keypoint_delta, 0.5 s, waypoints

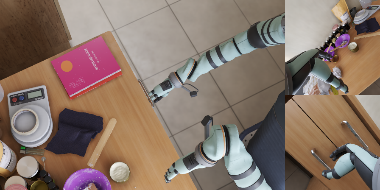R -20 1720 617, -52 82 -26, -72 -58 -37, 40, tips 13 12 104, 18 64 105, 4 64 105. L 74 1299 268, 1 100 0, 89 -1 45, 81, tips 13 10 103, 18 -89 104, 3 -89 105. Camera 1791, -3 94 35, 100 3 0

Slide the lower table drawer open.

R485523492489492496512511508t500507500i500490500m500490500 L500500500
